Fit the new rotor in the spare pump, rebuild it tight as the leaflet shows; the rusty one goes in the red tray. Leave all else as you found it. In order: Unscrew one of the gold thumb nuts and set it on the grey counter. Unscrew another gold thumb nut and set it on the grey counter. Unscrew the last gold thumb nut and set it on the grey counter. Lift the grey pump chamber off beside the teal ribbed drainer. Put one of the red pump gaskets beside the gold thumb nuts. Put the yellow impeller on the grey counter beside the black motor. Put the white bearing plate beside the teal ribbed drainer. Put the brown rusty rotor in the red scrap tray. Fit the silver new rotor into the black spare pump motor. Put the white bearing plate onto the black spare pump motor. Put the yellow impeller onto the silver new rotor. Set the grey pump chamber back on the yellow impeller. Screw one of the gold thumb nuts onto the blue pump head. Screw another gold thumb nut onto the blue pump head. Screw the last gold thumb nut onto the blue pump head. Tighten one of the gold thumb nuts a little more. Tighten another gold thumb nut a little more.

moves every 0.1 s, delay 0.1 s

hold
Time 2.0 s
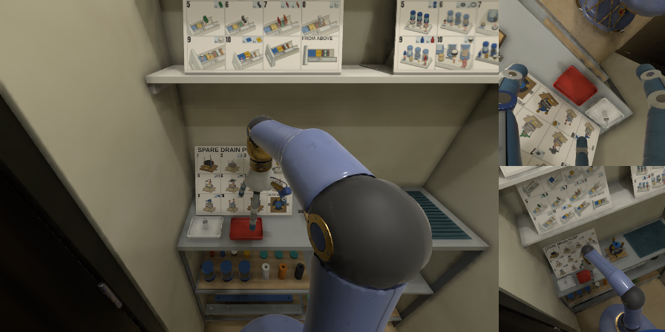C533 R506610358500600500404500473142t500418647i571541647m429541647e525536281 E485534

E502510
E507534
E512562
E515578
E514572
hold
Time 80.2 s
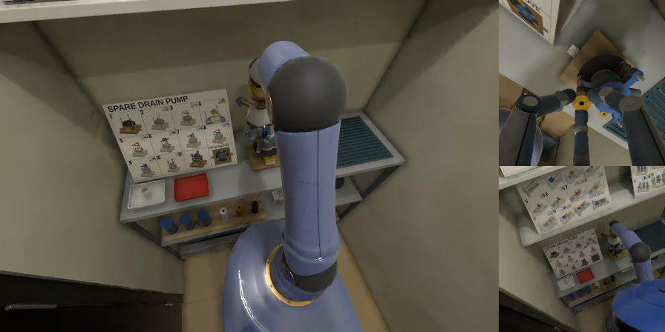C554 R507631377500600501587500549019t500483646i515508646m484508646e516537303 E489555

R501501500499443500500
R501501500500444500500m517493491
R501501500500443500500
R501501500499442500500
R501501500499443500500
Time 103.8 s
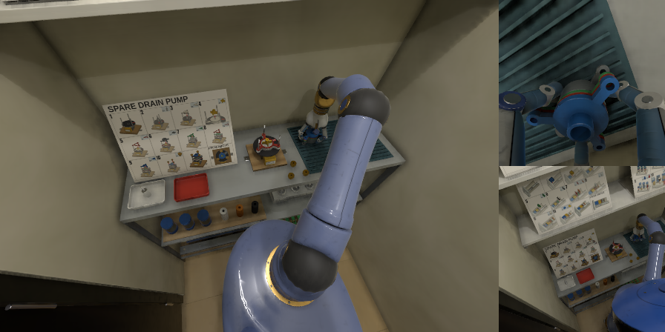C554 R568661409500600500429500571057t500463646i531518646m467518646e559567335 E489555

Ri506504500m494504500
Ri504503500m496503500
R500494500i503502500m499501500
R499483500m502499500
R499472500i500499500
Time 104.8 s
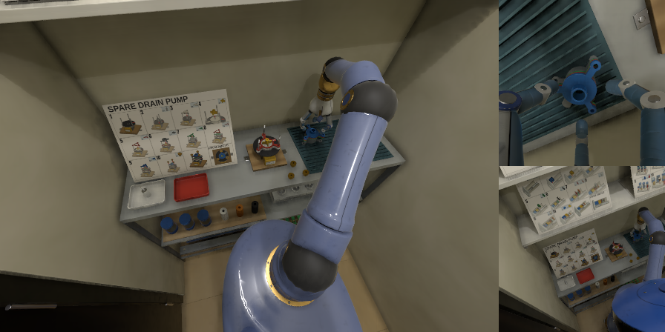C554 R567642408500600501432499573069t500458646i537521646m463521646e556560331 E489555

R461461484500515500500
R451473479500515500500
R445485477499514500500
R443494476499513501500
R442498475499512501500
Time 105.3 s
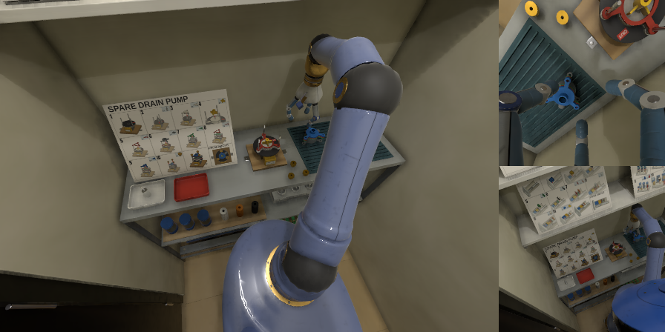C554 R547626399501600501453500588068t500458646i536521646m463521646e544546320 E489555

R443501475499512501500
R448504478499511500500
R456507481499510500500
R470513487500507501500
R485522494500504501500
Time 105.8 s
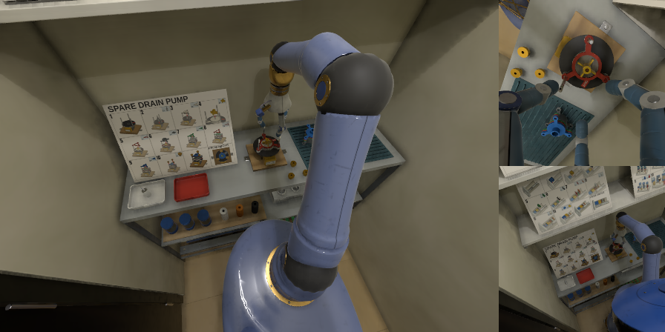C554 R519627387501600500472500596068t500458646i536521646m463521646e533540312 E489555

R496529498
R500532500
R501531500
R500528500e504507511
R500521499
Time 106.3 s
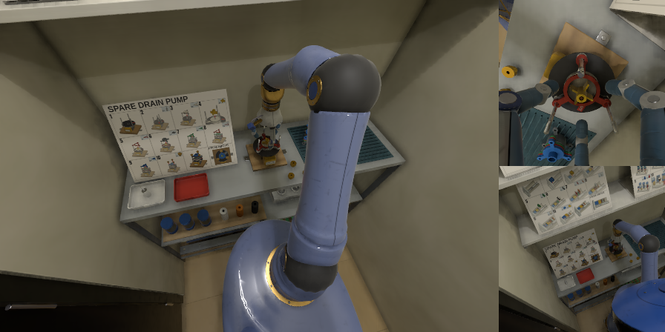C554 R516641386500600500476500597068t500458646i536521646m463521646e532542316 E489555

R500510499
hold
R500500500
hold
hold
R501502500
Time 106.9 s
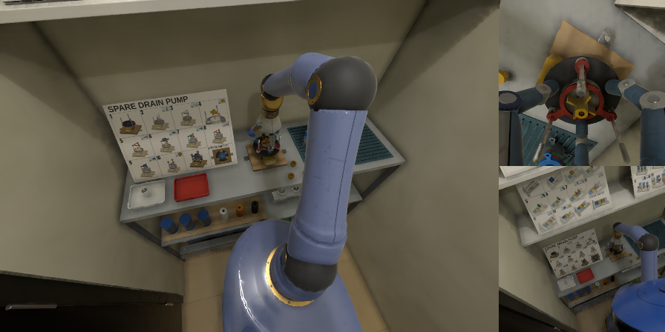C554 R515647385500600500476500597068t500458646i536521646m463521646e533544318 E489555

R501504500
R500505500
R500505500
R500500500m501500501
Ri500500501
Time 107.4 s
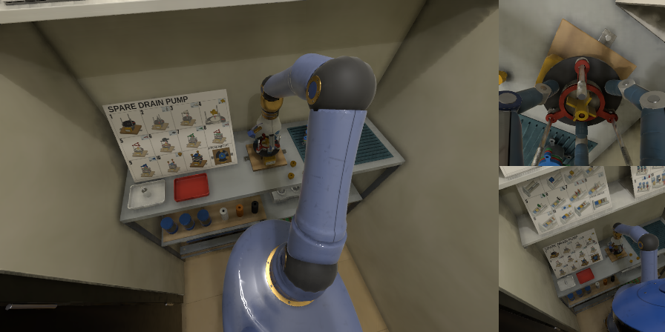C554 R516648386500600501476499597068t500458646i536521646m463521646e533544319 E489555

hold
hold
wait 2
R500498500m501500500
R500496500
R500496500
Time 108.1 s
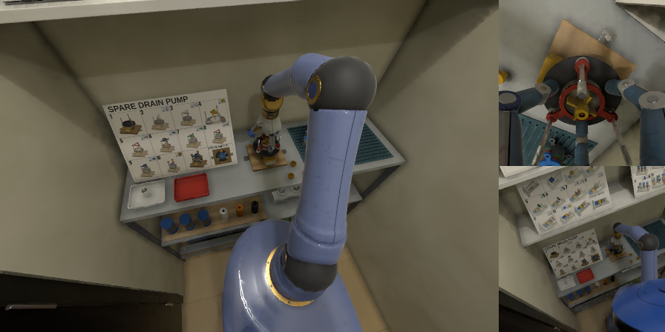C554 R516647385500600500476500597068t500458646i536521647m464521647e533544318 E489555

hold
hold
hold
Rt500505500i495497500m505497500
hold
hold
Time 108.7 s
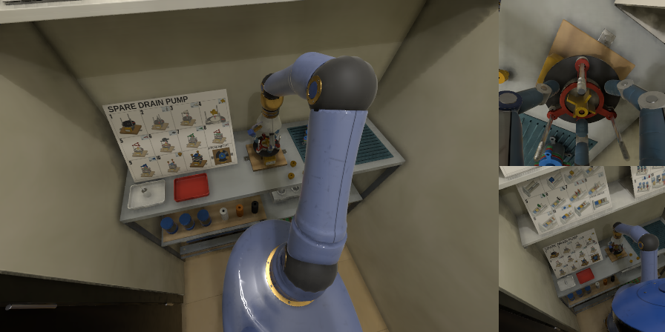C554 R516646385500600500476500597064t500460646i535520647m466520647e533543318 E489555

Rt500505501i495497500m505497500
Rt500505501
Rt500501500i498499499m502499499
Ri498498499m502498499
hold
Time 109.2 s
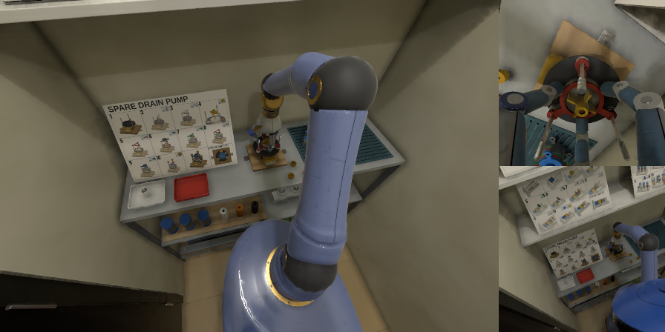C554 R516646385500600500476500597055t500464647i531518647m469518647e533543318 E489555

R500495500t500501499i498499499m502499499
R500486500
R500479500
R500477500i498499500
R500477500m502499500
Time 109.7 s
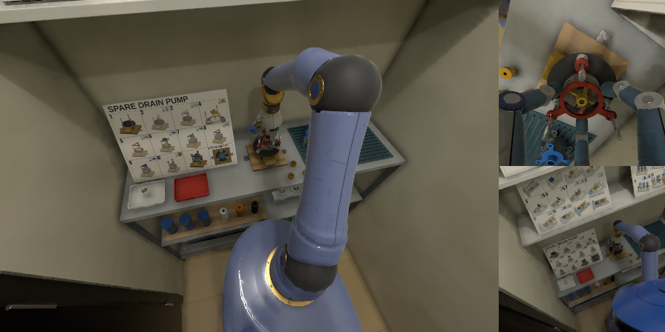C554 R516640385500600500476500597056t500463646i531518646m469518646e533542316 E489555

R500477500
R500477500
R500476500
R505479496
R515484489
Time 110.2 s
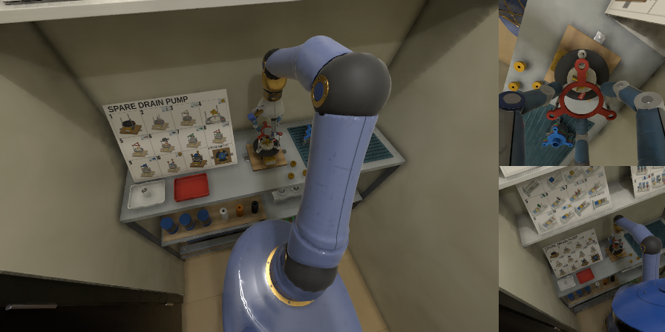C554 R516628385500600500476500597056t500463646i531518647m469518647e533539311 E489555

R528489479
R539493471
R545500466
R546510466
R541524470
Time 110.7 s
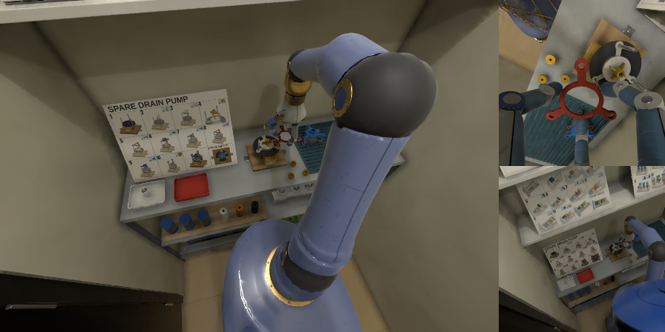C554 R533625372500600501476499597056t500463646i531518647m469518647e535534299 E489555

R532538476
R521549484
R513554490
R507550494
R503541497
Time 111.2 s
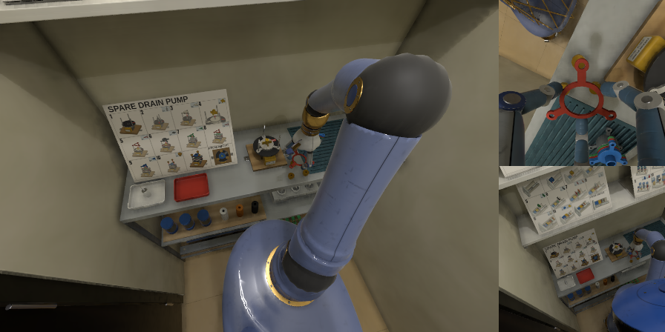C554 R546648363499600500476500597056t500463646i531518647m469518647e539534299 E489555

R501531499
R500522500
R500514500
hold
Rm501499500
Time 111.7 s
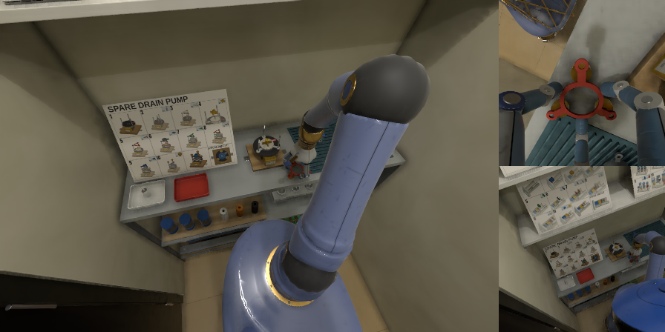C554 R547661363500600500476500597056t500463646i531518647m469518647e542539308 E489555

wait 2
R500500500t500501500i499499500
Rt500499500i501500500m501500500
Ri501501500m499501500
Rt500498500i502501500
Rt500497500i502501500m498502500
Rt500496500i504502500m496502500
Rt500498500i503502500
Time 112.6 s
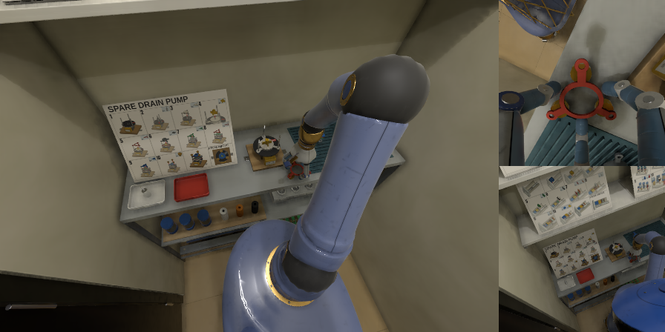C554 R546661363500600500476500597060t500461646i533519647m468519647e542539309 E489555

Rt500499500
hold
hold
R500496500
R500489500
R500488500
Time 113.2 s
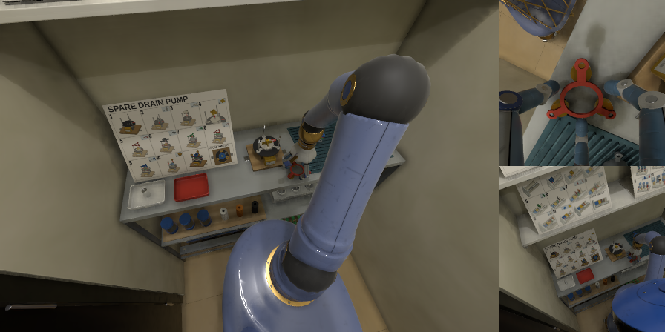C554 R546660363500600500476500597065t500459646i535520647m465520647e542539308 E489555

R500493500
hold
hold
R500489500t500505500i495497500m505498500
R500477500
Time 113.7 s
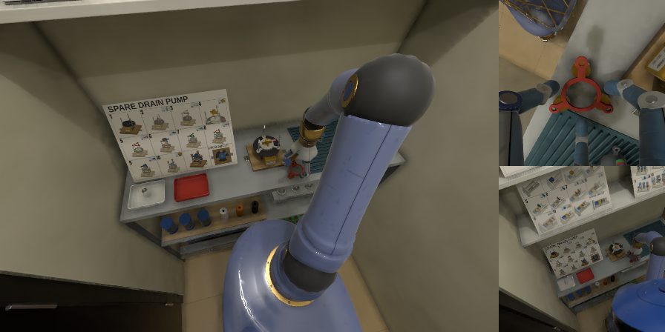C554 R546657363500600500476500597065t500459646i535520647m465520647e542537306 E489555

R499464501t500505500m505497500
R496454503t500505500i496498500m504497500
R490447508t500502500i496498499m503498499
R482447513t500502500i496498499m503498499
R470457522i499499500
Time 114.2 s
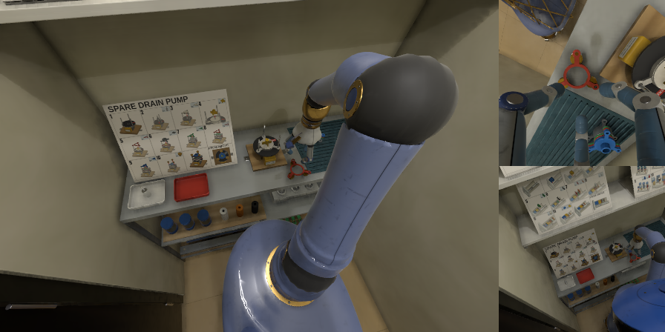C554 R544635365500600501476499597050t500466646i529517646m471516646e538533296 E489555

R460472529t500502500i498499500m503499500
R454487535t500501500i501500500m500500501
R451498536
R457507531500501500500
R467512523e497513527
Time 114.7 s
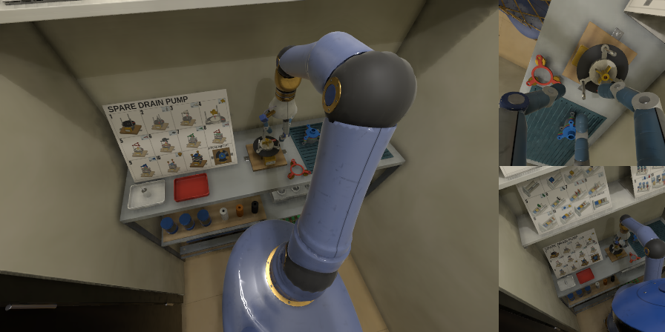C554 R522625380500600500476501597048t500468646i528516646m472516647e534536304 E489555

R482519513
R494525505
R499528500
R500528499
R500526500
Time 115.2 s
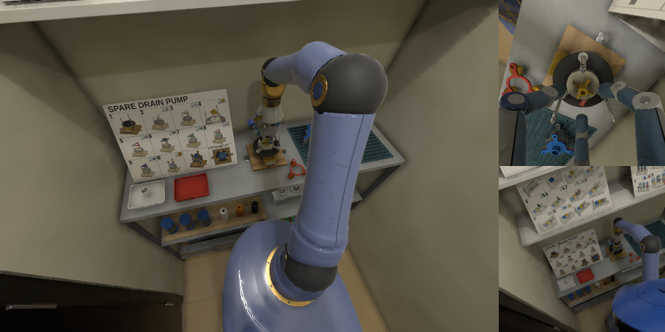C554 R516637385500600499477501597048t500468646i528516646m472516647e533541314 E489555

R500522500
R500513500
hold
hold
hold
Rt500505500i496498500m505497499
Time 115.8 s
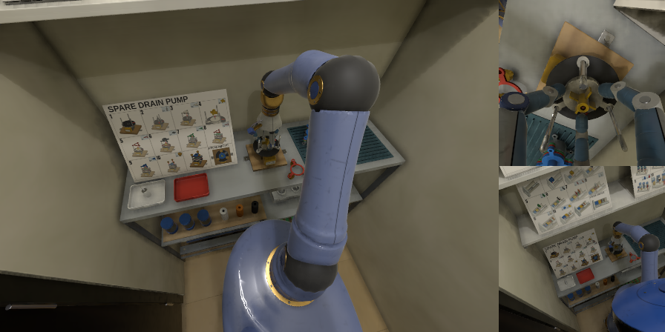C554 R516644385500600500477500597048t500468646i528516646m472516647e533543317 E489555

Rt500511500i491495500
Ri491495500
Rt500505500i496498500m504498500
Rt500502500i497498500m504498500
Rt500499500i501500500
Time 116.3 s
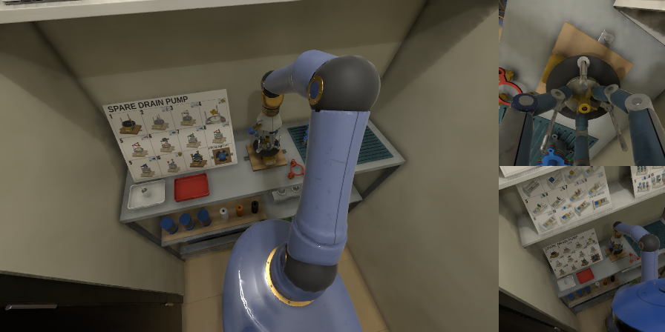C554 R516644385500600500477500597033t500477647i521512646m477513646e533543317 E489555

Rt500501500i499499500m501500500
Rt500504499i496498499m502498499
R500495500t500505498
R500485500m503497499
R500476500t500505498i498498499
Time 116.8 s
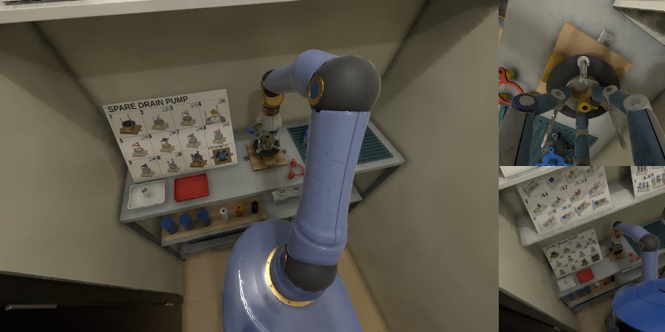C554 R516643385500600500477500597030t500478647i518512646m479512646e533542316 E489555

R500472500i499497499
R500471500t500504499
R500470500
R499474493
R497480481
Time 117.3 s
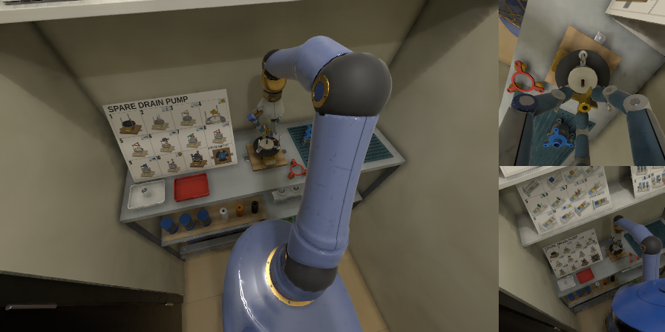C554 R516628385500600500477500597029t500478647i519511646m480512646e533539311 E489555

R495488466
R492494454
R492504450
R492518451
R493534461499500501500
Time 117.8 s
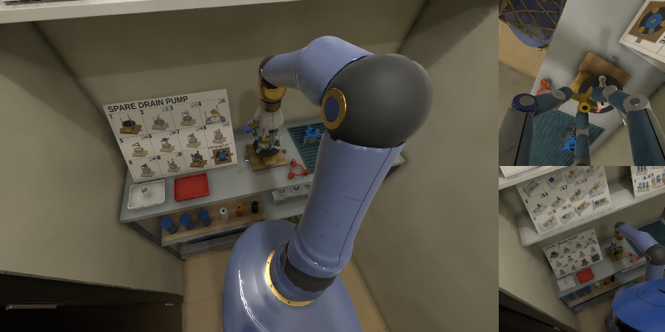C554 R513626365501600501477499597029t500478647i519511646m480512646e531532294 E489555

R495546472
R497553483i499497500m501496499
R498555490
R499550495
R500541497
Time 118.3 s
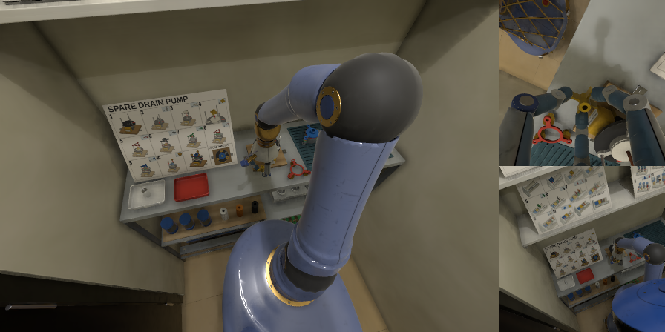C554 R511651353500600500477500597029t500477647i519511647m479512646e530533296 E489555

R501529499
R500521499
R500514500
hold
hold
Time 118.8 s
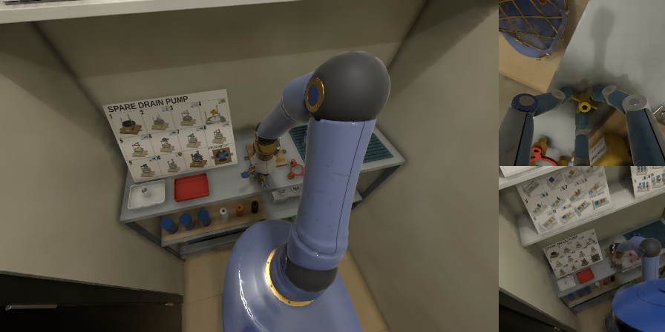C554 R511664353500600500476500597029t500477647i519511647m479512646e529537307 E489555

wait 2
Rt500502499i500499499m501499499
Rt500501500i499500500m501500500
Rt500499500i501501500m499500500
Rt500498500i502501500m498501500
Rt500497500i503501500m497501500
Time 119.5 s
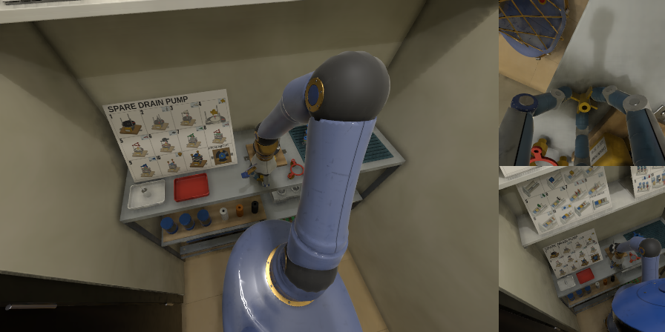C554 R511664353499600500477500597030t500476647i519512647m479512646e529537307 E489555

Rt500497500i503501500m497501500
Rt500492500i508504500m493504500
Rt500488499i512507500m488507500
Rt500485499i515508500m486508500
Rm490506500
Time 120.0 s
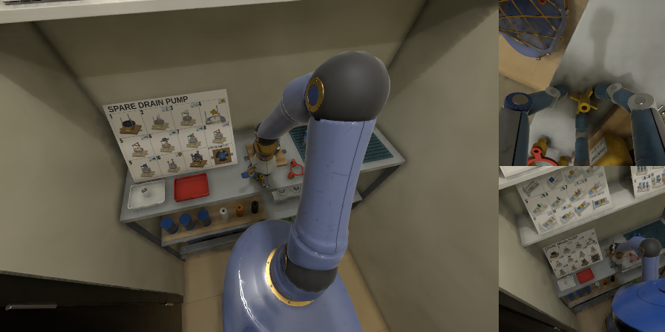C554 R511664353499600500477500597046t500468647i526515647m472516646e529537307 E489555

Rt500494500m495503500
Ri503502500
hold
hold
R500493500
R500480500
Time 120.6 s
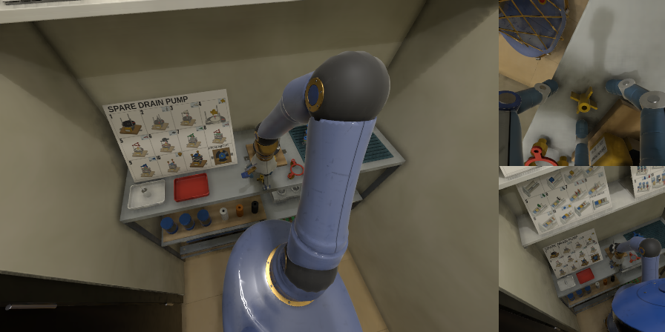C554 R511664353499600500477500597069t500457646i537521647m463521646e529537307 E489555

R500466501
R500456502
R500448505
R502442510
R503444520
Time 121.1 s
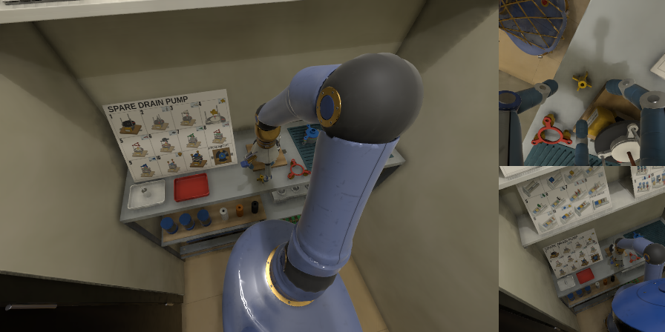C554 R511646354500600501477499597070t500457646i537522647m463521646e530532294 E489555

R505452532499499500500
R507467545
R509485555
R509500555500500499500e509518548
R508509547
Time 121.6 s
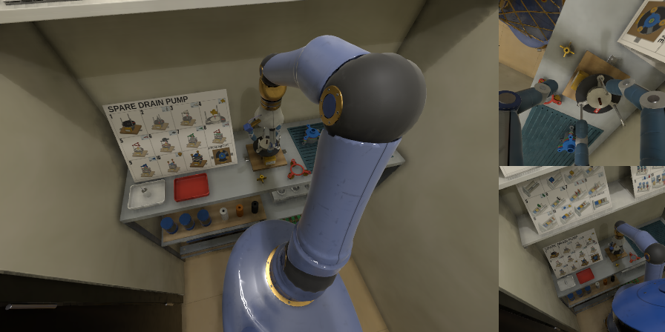C554 R513625372499600500476500597070t500457646i537522647m463521646e531534299 E489555

R505518531
R502526515
R501533504
R500534500
R500532500
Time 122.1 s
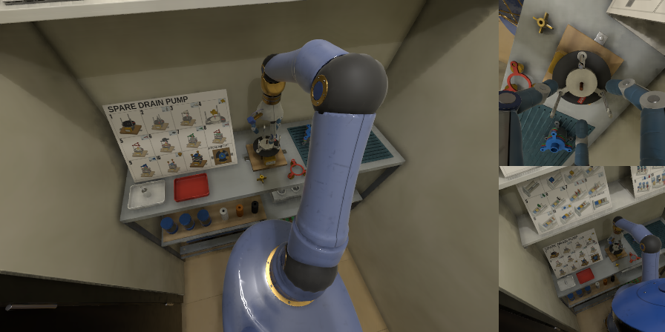C554 R515635385500600499476501597070t500457646i537522647m463521646e533541314 E489555

R500530500
R500523499
hold
hold
R500500500
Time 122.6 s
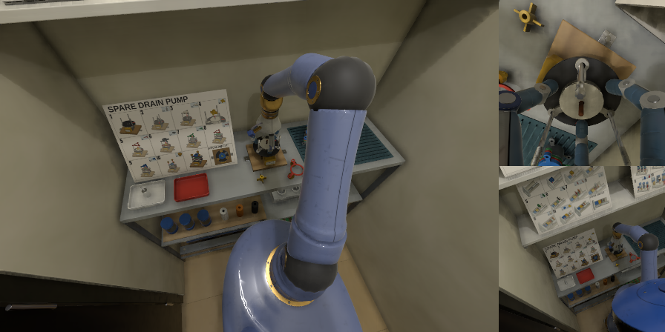C554 R515648385500600500476500597070t500457646i537522647m463521646e533544319 E489555

hold
Rt500505500i495497500m505497500
Rt500511500i490495500m510495500
Rt500512500i490494500m510494500
Rt500503499i496497499m504498499
Rt500505498i493496498m507496498
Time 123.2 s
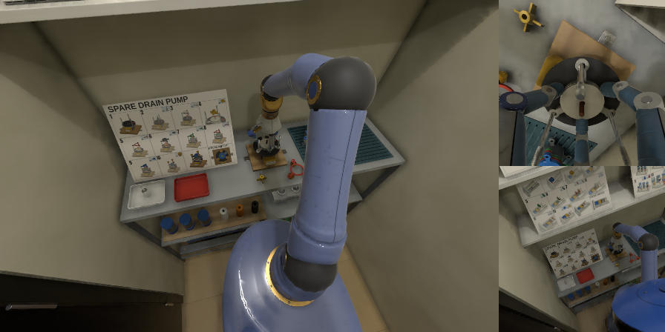C554 R515648385500600500476500597053t500466647i529517647m470518647e533544319 E489555

Rt500508497i490495496m511493496
R500495500i491495497m510494497
R500487500t500509498i491495497m511493497
R500479500
R500476500
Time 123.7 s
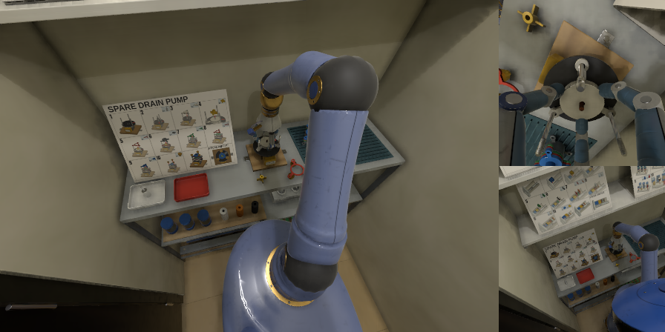C554 R515644385500600500476500597050t500466646i528516646m471517646e533543318 E489555

R500475500
R500474501
R500474501
R500474501
R509477499
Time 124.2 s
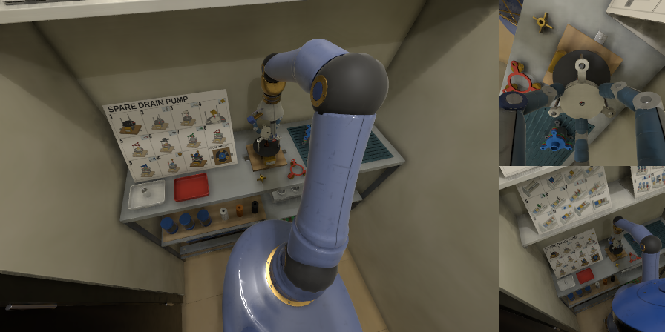C554 R515631385500600500476500597050t500466646i528516646m471516646e533540313 E489555

R525483497
R543489495
R556494494
R564497493
R566499493
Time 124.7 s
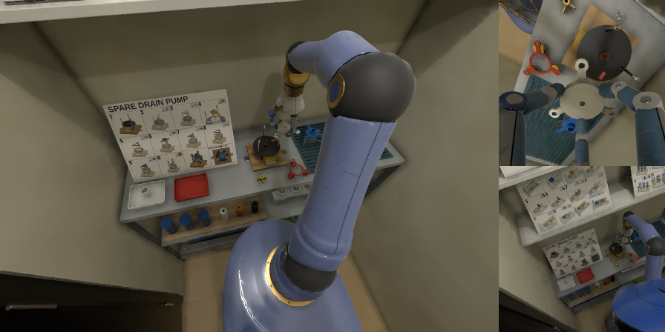C554 R534624384500600500476500597050t500467646i528516646m471517646e537537307 E489555

R565504493
R565511493
R560523493
R552535494
R541547495i491496498m510493496e524514514
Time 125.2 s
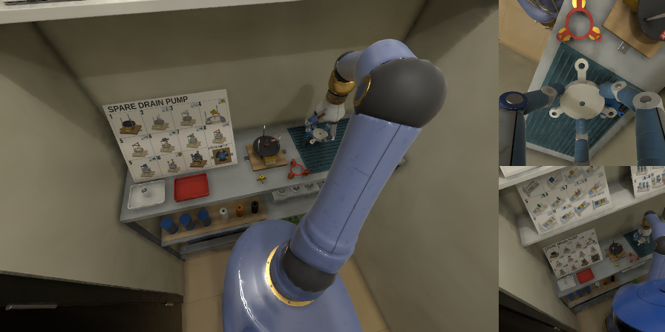C554 R567631381499600500476500597050t500467646i528516646m471517646e547539307 E489555

R529556497e523517517
R516555498
R507548498
R501535499
R500525500
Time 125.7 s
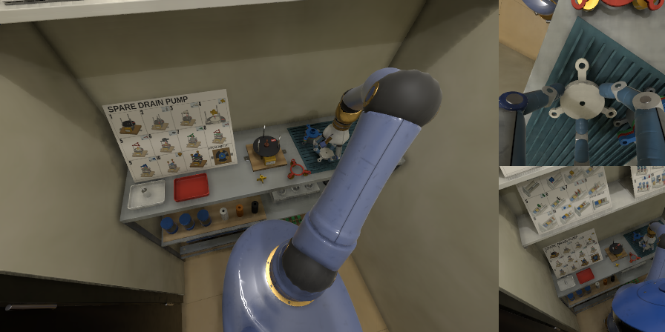C554 R578656379499600499476500597050t500467646i529516646m471517646e557547316 E489555

R500515500
hold
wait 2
Rt500506499i493497499m507494498
Rt500502500i498499500m503498500
Rt500499500i501500500m499500500
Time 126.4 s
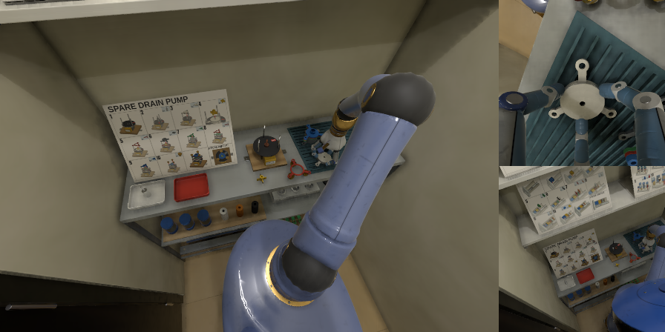C554 R578662379500600500476500597050t500467646i528516646m471517646e558550319 E489555

Rt500499500i501501500m499501500
Rt500498500i502501500m499501500
Rt500498500i502502500m498501500
Rt500495500i506503500m496503500
Ri507504500m494504500
Rt500496500i507504500m494504500
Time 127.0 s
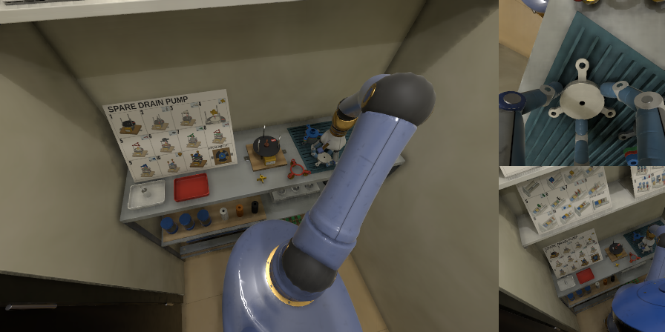C554 R578662379500600500476500597056t500463647i531518646m469518646e558550319 E489555

Rm495504500
Ri501501500m499501500
R500500500
R500499500i499499500
R500493500t500499500m501499500
R500487500
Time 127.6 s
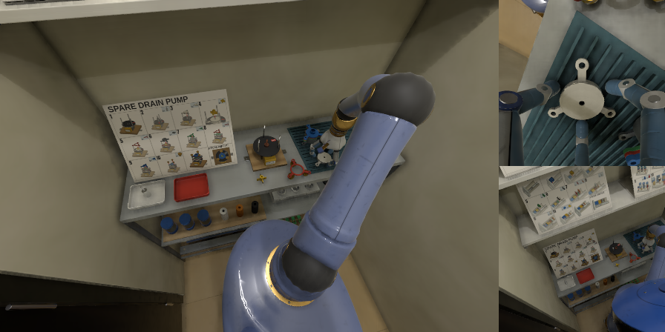C554 R578662379500600500476500597067t500459646i537521646m463521646e558550319 E489555

R500489500
hold
hold
hold
R500493500t500502500i498499500m502499500
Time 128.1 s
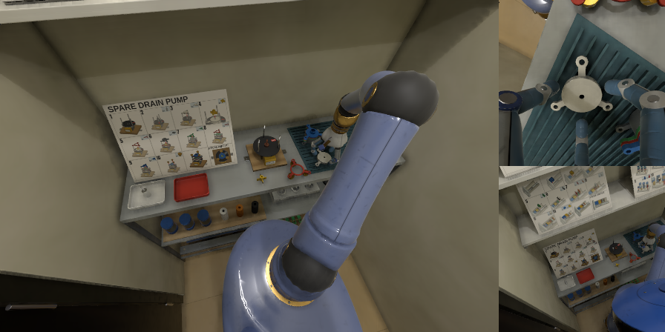C554 R578658379500600500476500597067t500459646i536520646m464521646e558548317 E489555

R499485500t500508500i493496500m507496500
R498470500t500512500i490495500m510494500
R495458501t500512500i490495500m510494500
R486449502t500512500i490495500m510494500
R476449503t500512500i491494500m510494500
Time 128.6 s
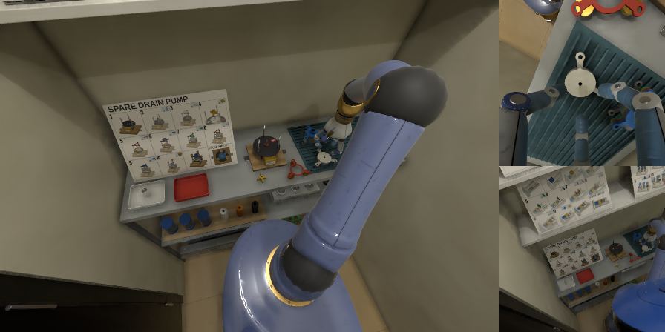C554 R576644379500600500476500597044t500471646i527516646m473515646e555544313 E489555

R464455505t500507500i491494500m510494500
R453465505t500505500i496498500m504498500
R445477506t500503500i496498500m504498500
R441486507t500502499i499499499
R439494507t500502499i497499499m503498499
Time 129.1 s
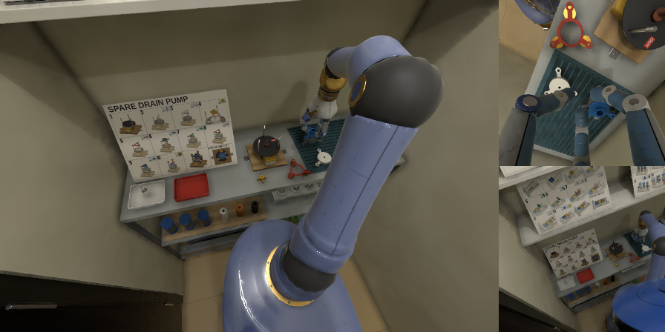C554 R554626382500600500476500597023t500481647i518510646m483510646e544538306 E489555

R440499507t500499500i500500501m499500500
R439502507t500501500i498499500m502499499
R442503507
R450506505
R461510504m501500500
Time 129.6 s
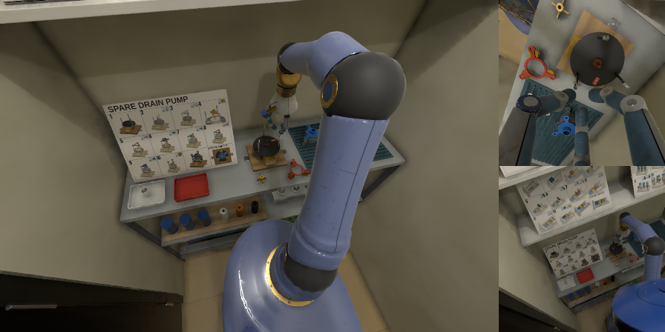C554 R523626385501600500476500597019t500483646i516509646m485509646e535538309 E489555

R478518502i498499500m501499500e498506510
R492526501i499500500m500500501
R500529500t500499501i500500501m499501501
R500529499
R500527499
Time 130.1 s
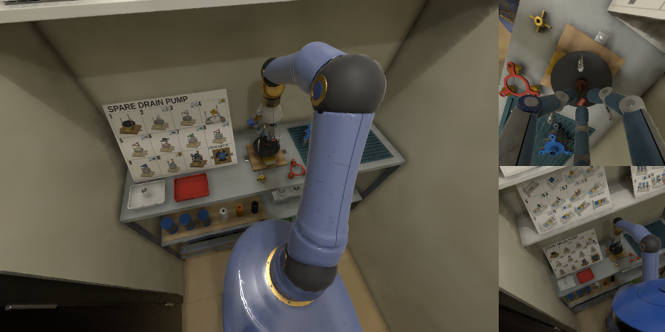C554 R515637386500600500476500597018t500483646i515509646m485509646e533541314 E489555

R501523500m499500500
R501514500
R500505500
hold
hold
Rt500505500i495497500m504498500
